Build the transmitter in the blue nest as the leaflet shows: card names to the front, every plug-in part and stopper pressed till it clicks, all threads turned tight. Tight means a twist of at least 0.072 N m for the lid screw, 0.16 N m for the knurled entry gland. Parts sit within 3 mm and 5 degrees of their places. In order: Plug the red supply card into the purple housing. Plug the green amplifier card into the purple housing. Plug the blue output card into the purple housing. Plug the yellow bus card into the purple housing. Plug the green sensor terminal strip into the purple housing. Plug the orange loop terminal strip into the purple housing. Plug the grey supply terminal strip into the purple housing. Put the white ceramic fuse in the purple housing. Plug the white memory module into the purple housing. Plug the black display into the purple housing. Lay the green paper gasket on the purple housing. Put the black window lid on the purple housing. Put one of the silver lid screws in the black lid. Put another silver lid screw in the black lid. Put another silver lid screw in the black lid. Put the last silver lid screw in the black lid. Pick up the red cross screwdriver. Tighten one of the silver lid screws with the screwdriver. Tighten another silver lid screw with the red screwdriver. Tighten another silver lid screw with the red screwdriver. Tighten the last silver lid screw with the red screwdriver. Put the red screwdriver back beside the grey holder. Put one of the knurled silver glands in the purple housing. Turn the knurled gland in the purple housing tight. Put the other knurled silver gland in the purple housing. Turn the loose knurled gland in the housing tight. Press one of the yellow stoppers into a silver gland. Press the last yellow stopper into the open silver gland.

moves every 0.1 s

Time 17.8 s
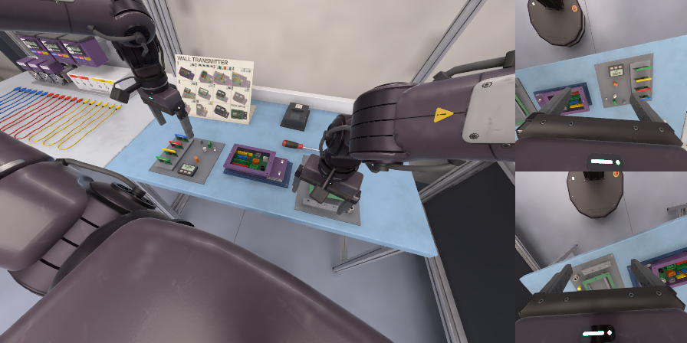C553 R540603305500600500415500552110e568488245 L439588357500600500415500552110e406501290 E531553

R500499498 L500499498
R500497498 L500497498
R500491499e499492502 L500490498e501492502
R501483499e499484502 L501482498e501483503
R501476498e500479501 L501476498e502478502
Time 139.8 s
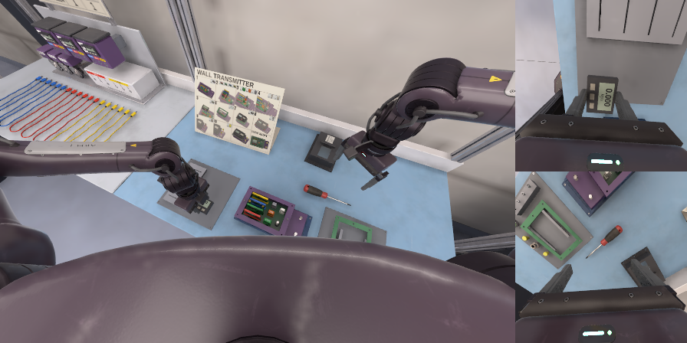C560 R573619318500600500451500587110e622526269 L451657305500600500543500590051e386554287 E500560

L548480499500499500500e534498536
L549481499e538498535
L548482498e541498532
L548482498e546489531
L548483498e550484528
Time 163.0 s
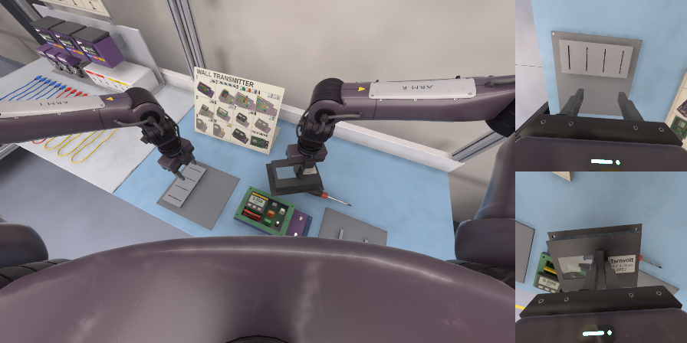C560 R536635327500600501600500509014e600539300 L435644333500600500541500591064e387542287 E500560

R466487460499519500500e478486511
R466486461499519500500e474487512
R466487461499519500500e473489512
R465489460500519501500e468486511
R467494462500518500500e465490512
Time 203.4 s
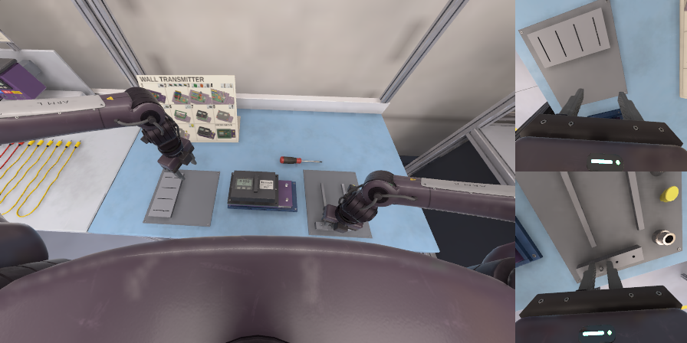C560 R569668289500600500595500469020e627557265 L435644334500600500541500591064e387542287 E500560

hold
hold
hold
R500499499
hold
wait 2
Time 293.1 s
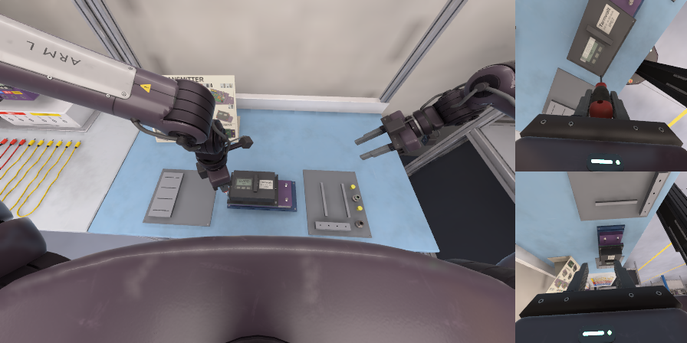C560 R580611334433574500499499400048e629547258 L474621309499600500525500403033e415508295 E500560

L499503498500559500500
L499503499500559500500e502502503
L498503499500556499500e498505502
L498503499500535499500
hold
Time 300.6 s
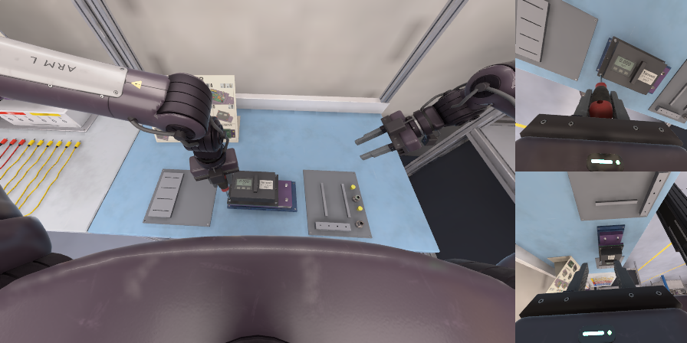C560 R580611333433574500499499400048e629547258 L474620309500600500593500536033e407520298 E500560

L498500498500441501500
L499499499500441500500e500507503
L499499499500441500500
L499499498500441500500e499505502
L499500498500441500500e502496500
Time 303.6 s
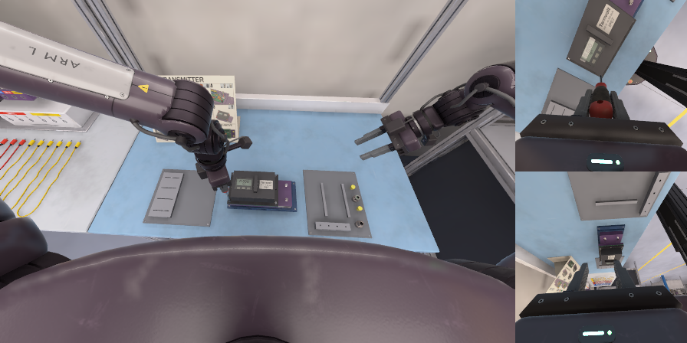C560 R580611333433574500499499400048e629547258 L474622309500600500525500403033e413511296 E500560

L499501498500559500500
L499501499500559500500
L499501499500556500500e503499500
L499501499500535500500
hold
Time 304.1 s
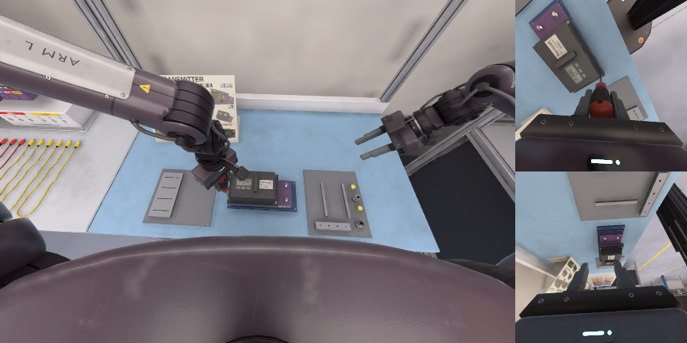C560 R580611333433575500499499400048e629547258 L474621309499600500435500424033e415508295 E500560

hold
hold
L499497498500497500500
L499494498500490500500
L499494499500470500500
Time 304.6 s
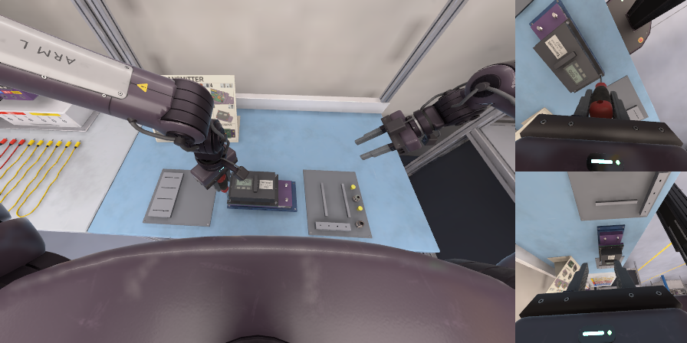C560 R580610333433574500499499400048e629547258 L474620309499600500438500421033e414508294 E500560

L499497499500451500500
L499499499501443500500
L499500499501441500500e495510505
L499499499500441499500
L499499499500441499500e496509503
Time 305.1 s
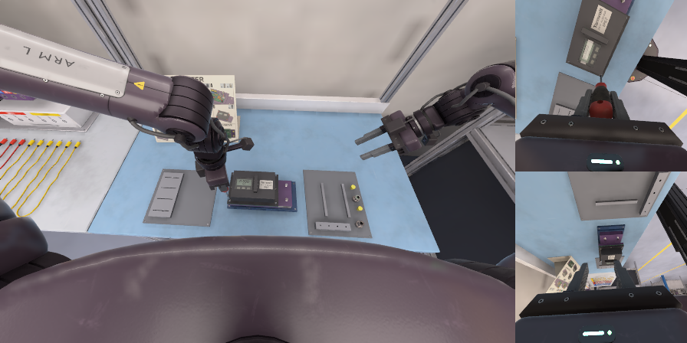C560 R580611333433574500499499400048e629547258 L474620309500600500536500407033e410514296 E500560

L499500499500441500500
L499500499500441500500
L499499499501441500500e498508503
L499499499500441500500
L499499498500441500500
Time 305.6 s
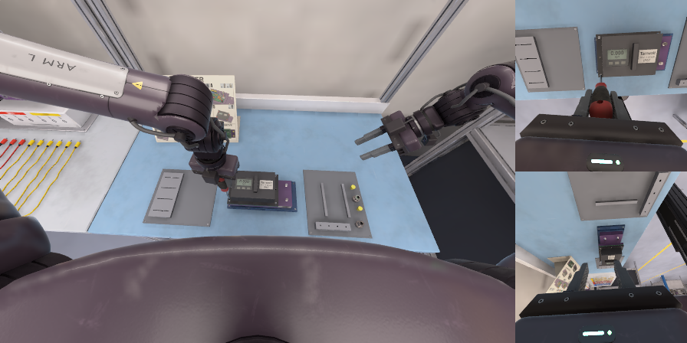C560 R580611333433574500499499400048e629547258 L474620309500600500600500492033e408518298 E500560

L498500499500441500500e499508503
L498500499500442500500
L499499499500441500500
L499499499500441500500e499508503
L499500499500441500500
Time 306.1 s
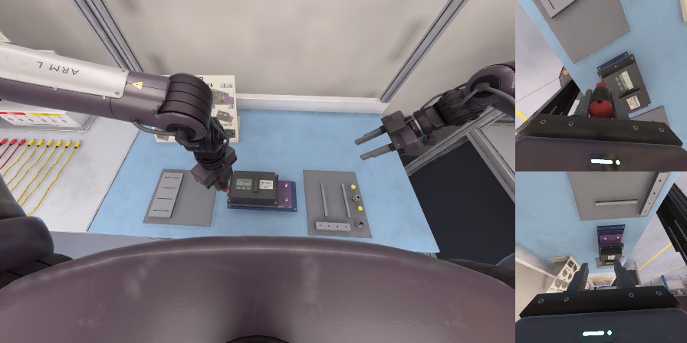C560 R580611333433575500499499400048e630547258 L474620309500600500550500587033e406523299 E500560

L499500498500441500500e499505502
L498499498500441500500e502495499
L499499499500441500500
L499499498500442500500e501504502
L499500498500441500500
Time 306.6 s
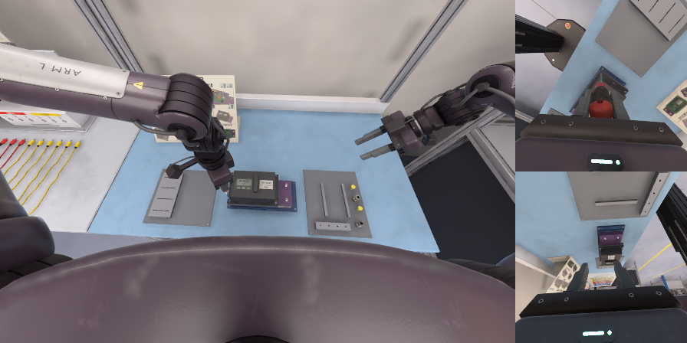C560 R580611333433574500499499400048e629547258 L474620309499600500444500583033e406524299 E500560

L499500499500446499500e499506501
L499503499500469499500
L499506499500498500500
L499505499500527500500
L499502499500549500500
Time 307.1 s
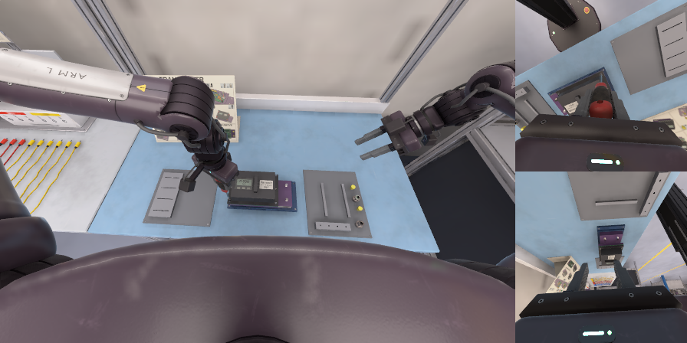C560 R580611333433575500499499400048e630547258 L474621309500600500421500562033e406526300 E500560

L499501499500558500500e504494500
L499501499500559500500
L499501499500559500500e504491499
L499501499500559500500
L499501499500559500500
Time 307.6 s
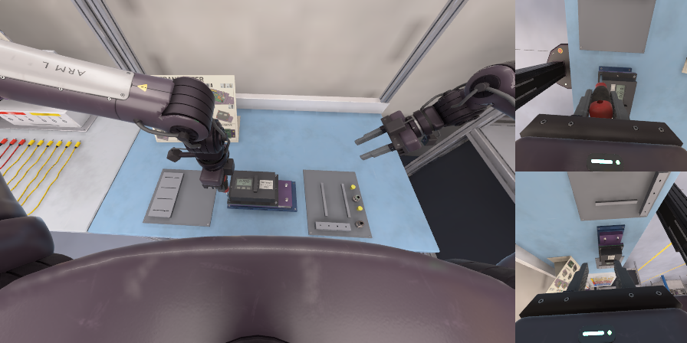C560 R580611333433575500499499400048e629547258 L474621309500600500520500598033e408522299 E500560

L499501498500559499500
L499501498500559499500
L499501498500559500500
L499501499500559500500e506493500
L499501499500559500500
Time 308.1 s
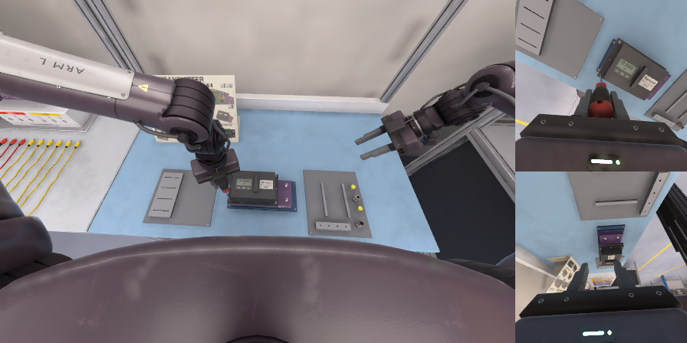C560 R580611333433575500499499400048e629547258 L474622309499600500597501525033e409519298 E500560

L499501498500559500500e506490498
L499501498500560499500
L499501498500559499500e506491498
L499501498500559500500
L499501498500559500500
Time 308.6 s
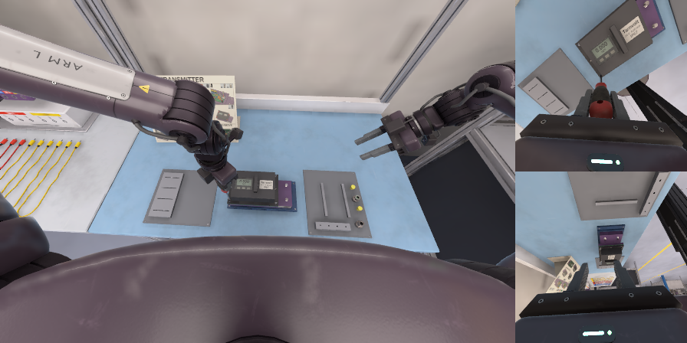C560 R580611334433574500499499400048e630547258 L475622309500600500564500423033e412513297 E500560

L499501498500559500500e507491497
L498501499500559500500
L498501499500559500500
L498501499500559500500
L499501499500555500500e503500502
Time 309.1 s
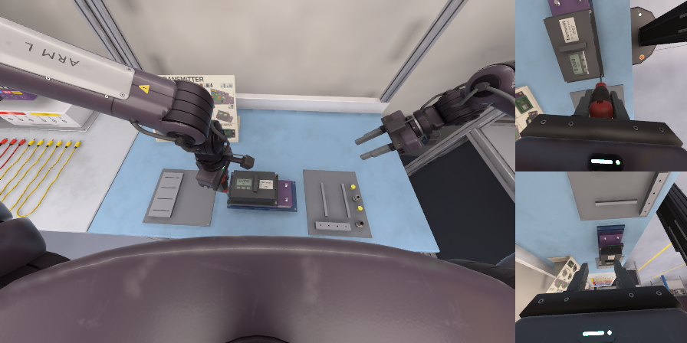C560 R580610333433574500499499400048e629547258 L474621309500600500459500409033e414508295 E500560

L499501499500534500500
L499501499500512500500
hold
hold
L498497498500496500500
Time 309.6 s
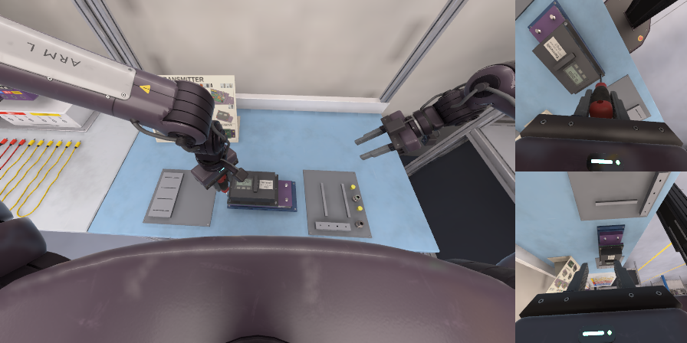C560 R580611333433574500499499400048e629547258 L474622309500600500433500426033e414509295 E500560

L498494498500489500500
L499494499500470500500
L499497499500451500500
L500499499501443500500
L499500499501441500500e496509504
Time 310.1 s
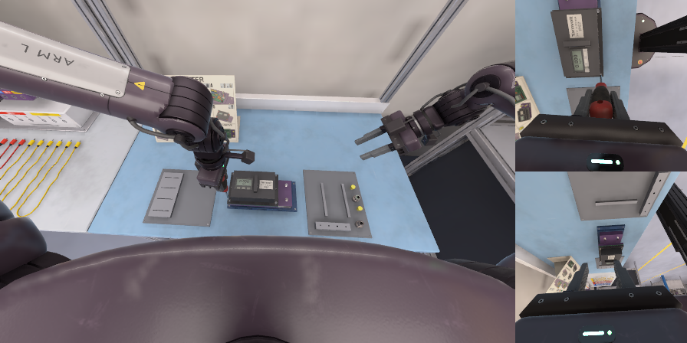C560 R580611333433575500499499400048e630547258 L474620309500600500492500400033e412512296 E500560

L499499499500441500500
L499499499500442499500
L499500499501441500500e497509504
L499500499501441500500
L500499499500441500500e498508504
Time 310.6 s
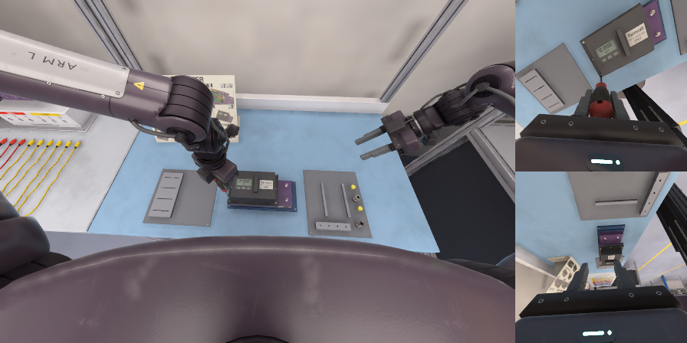C560 R580611333433575500499499400048e630547258 L474620309500600500586500450033e409517297 E500560

L499499499500441500500
L498500499500441500500e498508503
L498499499500441500500
L499499498500441500500
L499500499500442500500e498509503
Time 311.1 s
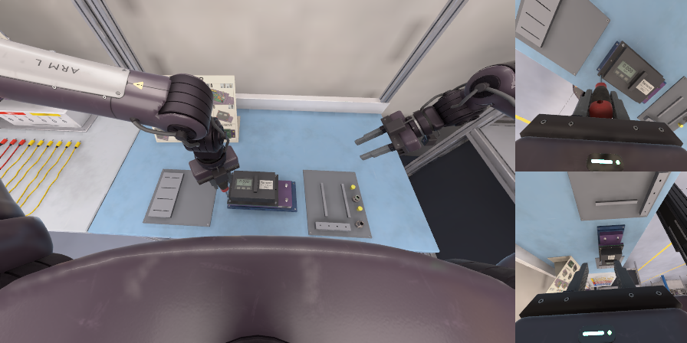C560 R580611333433574500499499400048e630547258 L474620309500600500583500556033e407522299 E500560

L499500499500441500500
L499499499501441500500e498506502
L499499498500441500500e501501501
L499499498500441500500e502496500
L499499499500441500500e501498500
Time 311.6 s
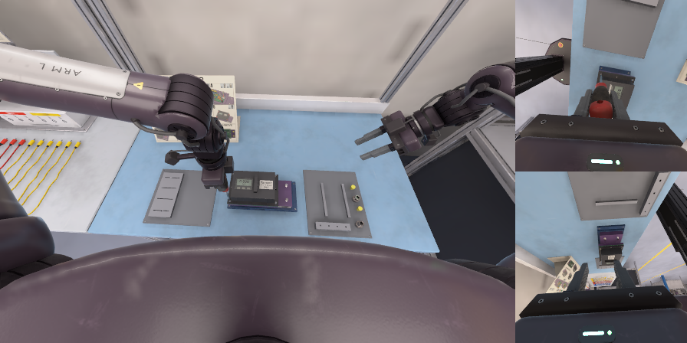C560 R580611333433575500499499400048e630547258 L474620309500600500496500600033e406523299 E500560

L499500498500441500500
L498500498500441500500e498508502
L498500499500446500500
L499503499500469499500
L499506499500498499500
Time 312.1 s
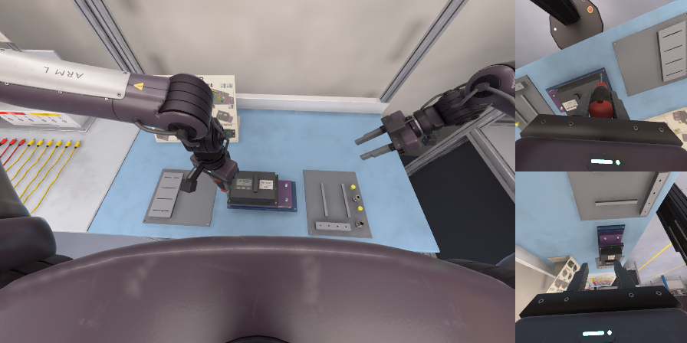C560 R580611333433575500499499400048e630547258 L474620309500600500412500548033e405527300 E500560

L499504499501528500500e504497501
L499502498500549500500e504492500
L499501499500557500500
L499501499500559500500
L499501499500560500500e506492500
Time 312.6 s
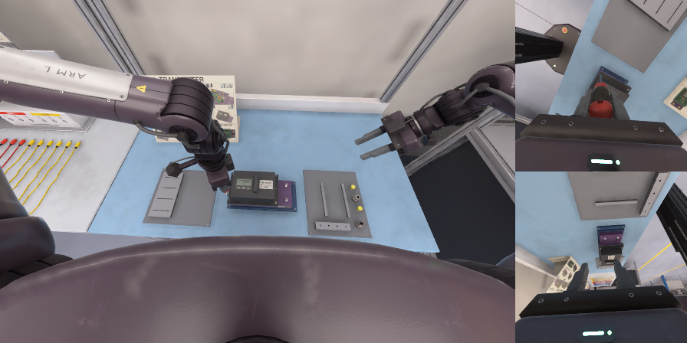C560 R580611333433574500499499400048e629547258 L474622309500600500475500597033e406524299 E500560

L499501499500560500500
L499501499500559500500
L499501498500559500500
L499501498500559500500
L499501498500559500500
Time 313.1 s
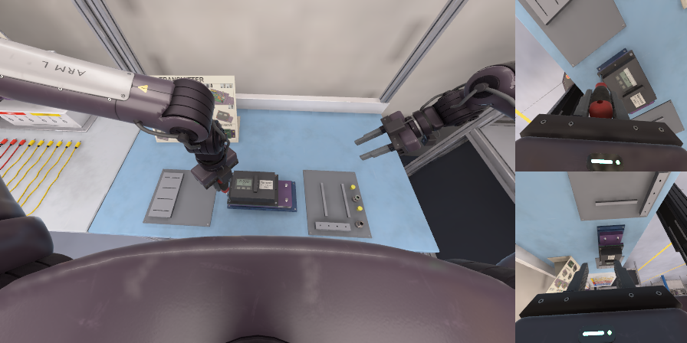C560 R580611333433574500499499400048e629547258 L474622309500600500576500565033e408521299 E500560

L499501499500560500500e505492499
L499501499500560500500
L499501498500559500500
L499501498500559500500e506491499
L499501498500560499500
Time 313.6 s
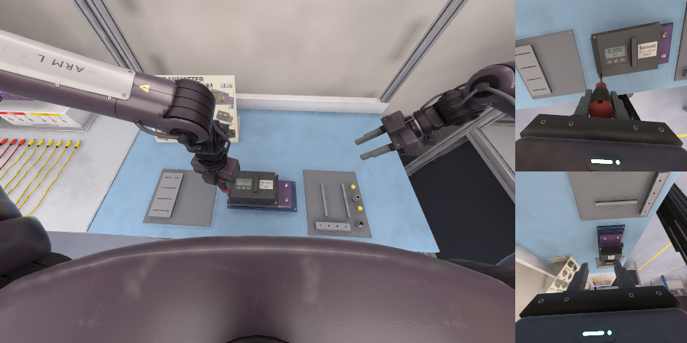C560 R580611333433574500499499400048e629547258 L474622309499600500591500459033e411516298 E500560

L499501498500560499500e506490497
L499501498500559500500
L499501498500559500500
L499501499500559500500e507490498
L498501499500559500500
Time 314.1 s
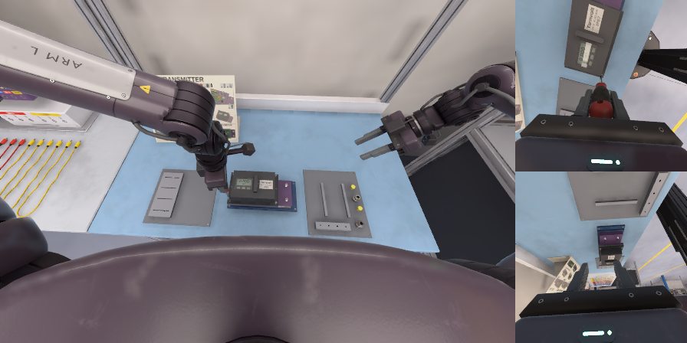C560 R580611333433574500499499400048e629547258 L474622309499600500503500400033e414510296 E500560

L498501499500560499500
L499501498500556500500
L499501498500534500500
L499501499500512500500
hold
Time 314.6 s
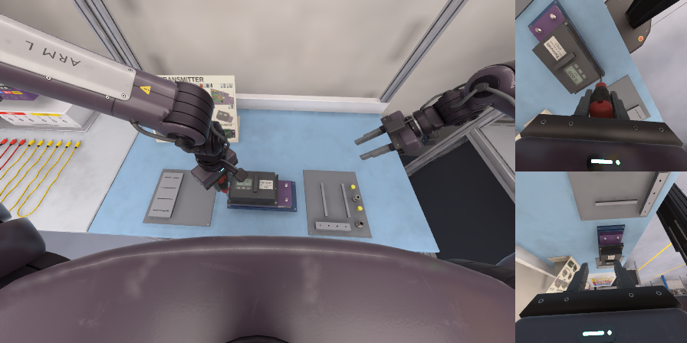C560 R580611333433574500499499400048e629547258 L474622309500600500433500426033e416507295 E500560

hold
L499497498500496500500
L499494498500489500500
L499494499500470500500
L499497499501451500500
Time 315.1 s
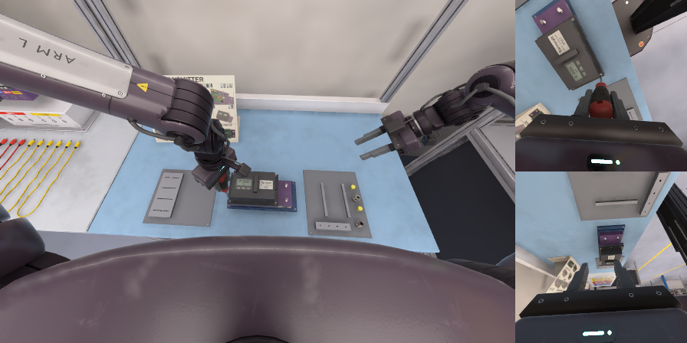C560 R580611333433574500499499400048e629547258 L474620309499600500451499413033e414508294 E500560

L499499499501443499500
L499500499500442499500
L499500499500441500500e497509504
L499499499500441500500
L500499499500441500500
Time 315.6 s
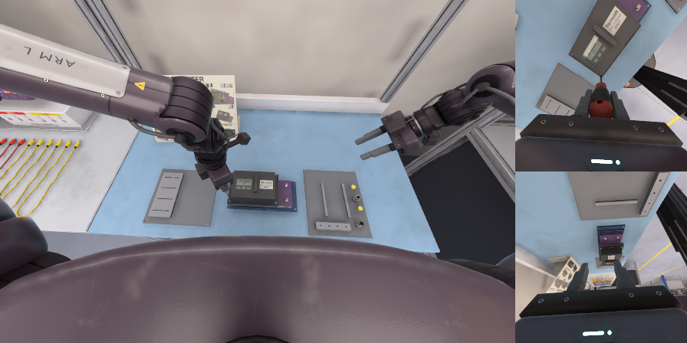C560 R580611333433575500499499400048e630547258 L474620309500600500546500411033e411513296 E500560

L499499499500441500500e497509504
L498500499501441500500
L499500499501441500500
L499499498500441500500e498508503
L499499499500441500500
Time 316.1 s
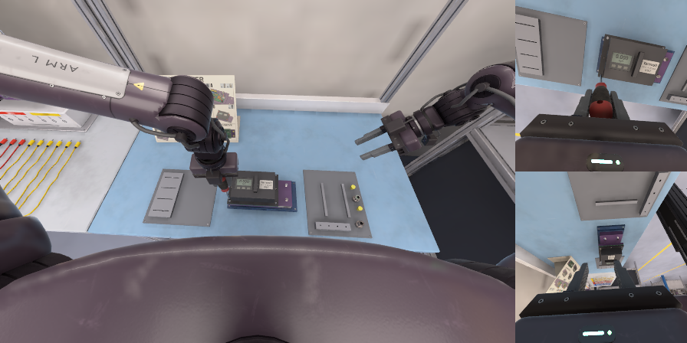C560 R580611333433575500499499400048e630547258 L475620309500600500600500503033e408519298 E500560

L499499499500441500500e498508503
L499500499500441500500
L498500499500442500500e498508503
L498500498500441500500
L499499499500441500500e498507502
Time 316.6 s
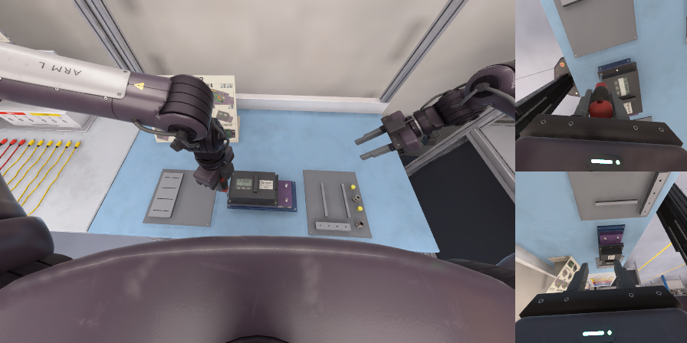C560 R580611333433574500499499400048e629547258 L474620309499600500530500595033e406524299 E500560

L499499499500441500500e499503501
L499499498500441500500e502497500
L499499498500442500500e501497500
L499499498501442500500
L499500499501445500500e498507502
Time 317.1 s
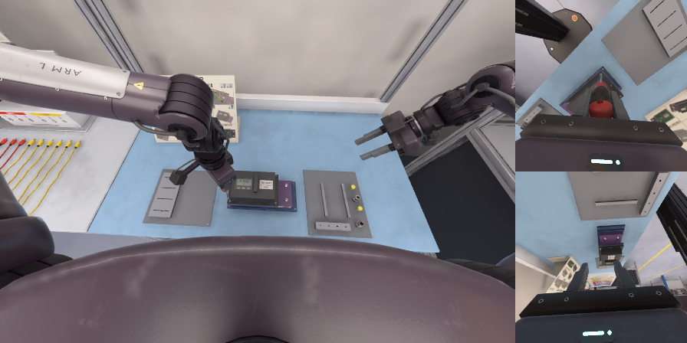C560 R580611333433574500499499400048e629547258 L474620309499600500435500576033e406524299 E500560

L499504499500469499500
L499506499500498499500
L499504499500527500500
L499502499500549500500e505494501
L499502499500558500500
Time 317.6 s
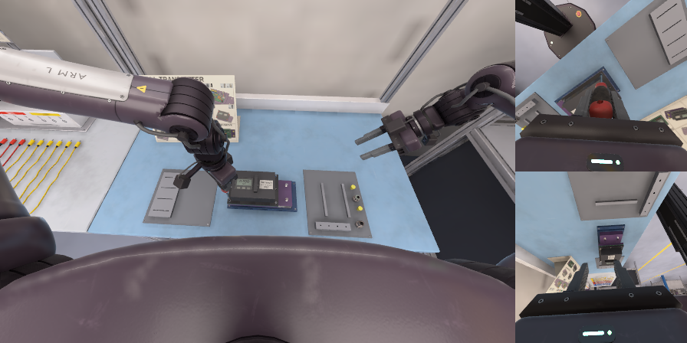C560 R580611333433575500499499400048e630546258 L474622309500600500428500569033e406525300 E500560

L499501499500559500500e505492499
L499501499500559500500
L499501499500560500500
L499501499500559500500
L499501499500559500500
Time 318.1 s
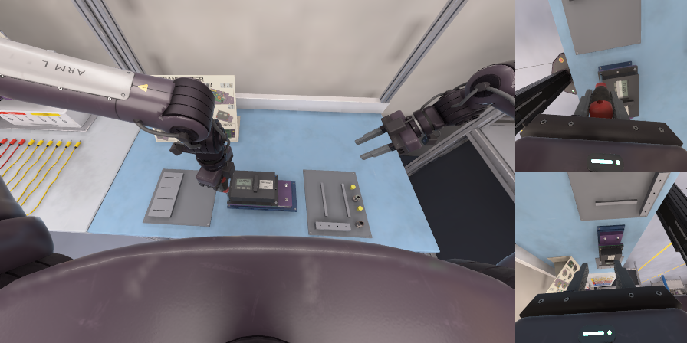C560 R580610333433574500499499400048e629547258 L474622309500600499541501591033e408521299 E500560

L499501498501560500500
L499501498501559499500e504491498
L499501499500559499500
L499501499500560500500
L499501499500559500500e506492499
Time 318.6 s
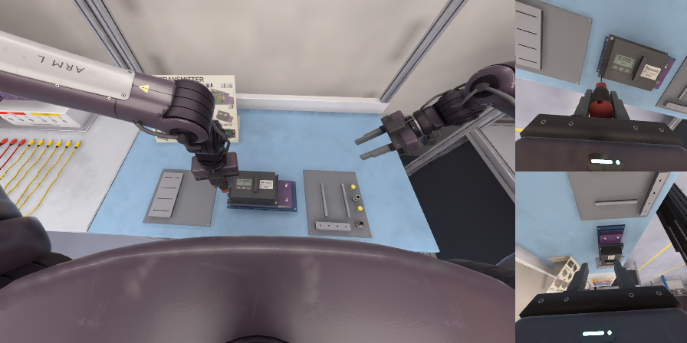C560 R580611334433575500499499400048e630547258 L474622309500600500599500514033e410517298 E500560

L499501499500559500500
L499501498500559499500e506490497
L499501498500559499500
L499501498500559499500
L499501498500560500500
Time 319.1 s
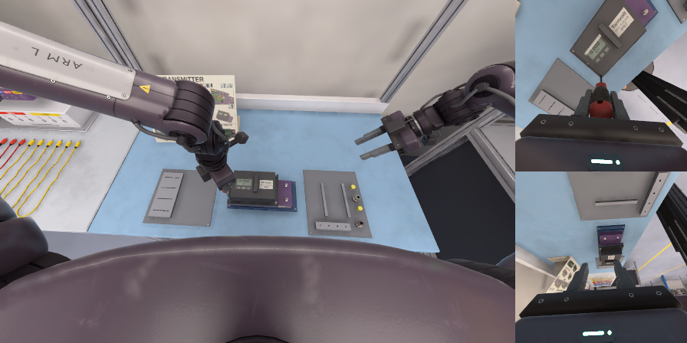C560 R580611333433575500499499400048e629547258 L474622309500600500546500411033e413511296 E500560

L499501498500560500500e509490498
L499501498500559500500
L499501498500559500500e499504502
L499501499500556500500
L498501499499535499500
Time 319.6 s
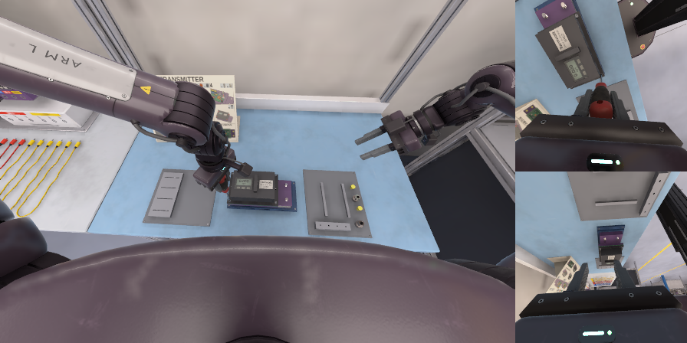C560 R580611333433574500499499400048e629547258 L474622309499600501450500414033e414509296 E500560

hold
hold
L499501498500500500500
L499500498
L499497498500497500500
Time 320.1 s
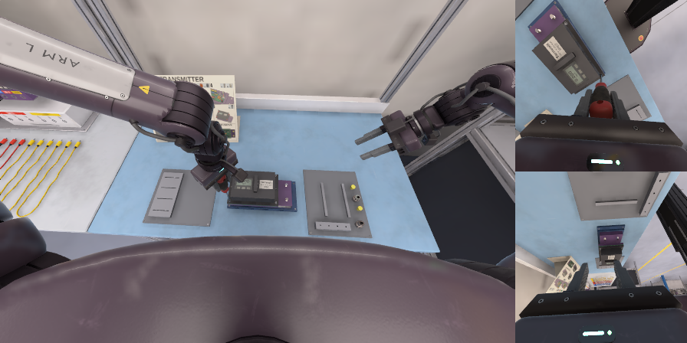C560 R580610333433574500499499400048e629547258 L474622309500600500433500426033e414509295 E500560

L499494499500490500500
L499494499500470500500
L499497499500451500500
L500499499500443499500
L499500499500441500500
